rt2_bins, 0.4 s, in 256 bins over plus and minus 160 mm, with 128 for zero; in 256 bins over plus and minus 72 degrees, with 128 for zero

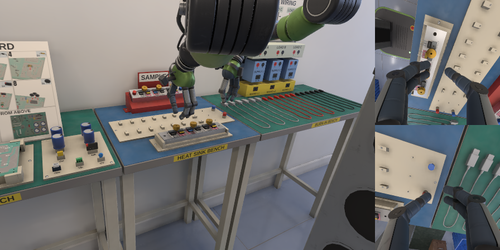R 544 -189 70, 3 -1 -100, 36 -93 2, 23, tips 0 -21 146, 12 19 147, -12 19 147. L 442 79 89, 0 -1 -100, 98 19 -1, 28, tips 0 23 146, 12 -22 146, -12 -22 147. Base. Camera -190 427 392, 77 -46 -43, -48 -87 7

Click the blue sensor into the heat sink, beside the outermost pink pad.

0 152 144 117 128 130 92 209 128 128 128 128 128 128 128 128 128 141 196 136 129 128 153 197 128 128 128 128 128 128 128 128 128 128 128 128
